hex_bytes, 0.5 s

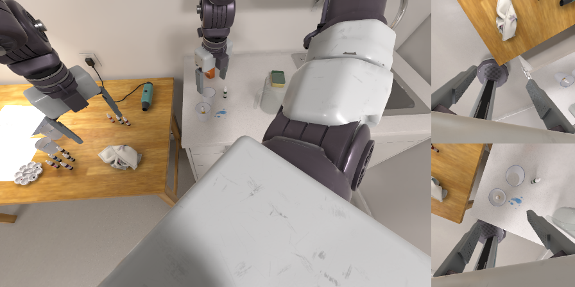R -14 407 485, -8 99 11, 73 -2 68, 94. L -310 365 272, 0 100 0, 66 0 75, 104. Camera 626, 0 86 51, 100 0 0

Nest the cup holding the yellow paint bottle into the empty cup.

90C722CF07AEA429D51F4801806801800800800000
